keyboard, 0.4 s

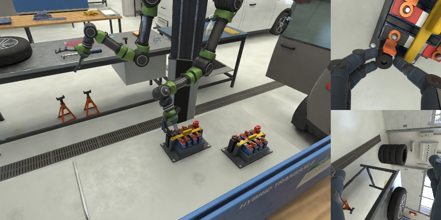R -576 522 1176, -83 47 -28, -45 -88 -16, 126, tips 0 -75 146, 12 74 147, -12 74 147. L 44 787 856, -1 100 0, 73 0 -69, 23, tips 0 20 144, 12 -21 147, -12 -20 146. Base. Camera 911, 2 60 80, 100 -3 0

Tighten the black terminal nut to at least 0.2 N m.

L> d1 w1 q11 z4 thumb 0 2 1 middle 0 -2 0
